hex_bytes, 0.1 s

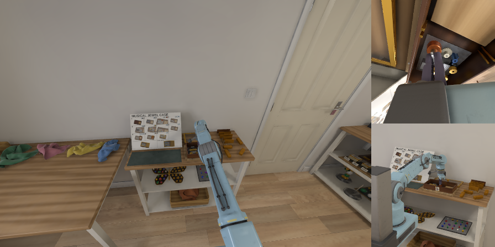R 113 683 780, 1 100 5, 64 4 -77, 3. Base. Camera 1535, 0 52 85, 100 0 0

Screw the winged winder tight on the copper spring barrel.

80980D8008017E6A85FF2800800800
